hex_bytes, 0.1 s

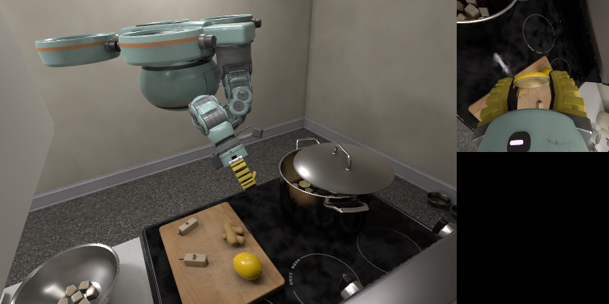R 17 406 536, 41 80 -44, 3 -50 -87, 49. Camera 605, -4 50 87, 100 8 0

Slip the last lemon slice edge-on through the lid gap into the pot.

8F97757CD8378BA8D77C4
